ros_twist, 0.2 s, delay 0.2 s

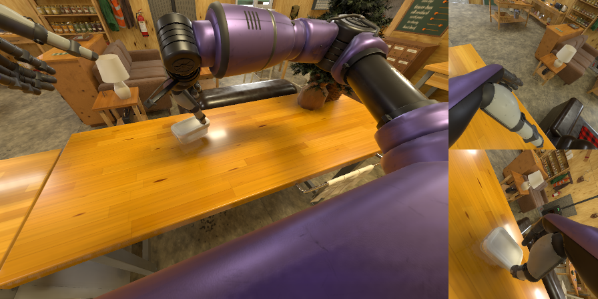R 740 -109 108, 14 -37 -92, 94 33 1, 49, tips 27 30 218, 26 134 219, 11 76 130, -17 70 116, -38 68 105. L 818 254 317, 53 -51 -68, -44 -85 30, 168, tips 26 19 216, 37 -182 218, 7 -183 219, -22 -184 213, -49 -181 180. Camera 164 -28 471, 65 -25 -72, -35 -94 1

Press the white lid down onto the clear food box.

right_twist: {linear: {x: 0.000, y: 0.000, z: -0.048}, angular: {x: -0.03, y: -0.02, z: 0.01}}
right_gripper: {position: 0.049}
right_thumb: {thumb_x: 0.000, thumb_y: 0.000, thumb_z: 0.000}
right_index: {index_x: 0.000, index_y: 0.000, index_z: 0.000}
right_middle: {middle_x: 0.000, middle_y: 0.000, middle_z: 0.000}
right_ring: {ring_x: 0.000, ring_y: 0.000, ring_z: 0.000}
right_little: {little_x: 0.000, little_y: 0.000, little_z: 0.000}
left_twist: {linear: {x: 0.000, y: 0.000, z: 0.000}, angular: {x: 0.00, y: 0.00, z: 0.00}}
left_gripper: {position: 0.168}
left_thumb: {thumb_x: 0.000, thumb_y: 0.000, thumb_z: 0.000}
left_index: {index_x: 0.000, index_y: 0.000, index_z: 0.000}
left_middle: {middle_x: 0.000, middle_y: 0.000, middle_z: 0.000}
left_ring: {ring_x: 0.000, ring_y: 0.000, ring_z: 0.000}
left_little: {little_x: 0.000, little_y: 0.000, little_z: 0.000}
